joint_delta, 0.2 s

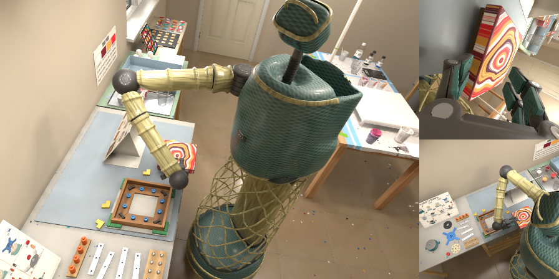R joints 89 23 45 123 99 96 -53, 369 -201 907, -38 -73 -57, -26 -51 82, 64. Torso joints 820. Base. Camera 890 648 2067, -46 -57 -68, -85 50 16

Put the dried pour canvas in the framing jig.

R485494484468536485509500 B500500500
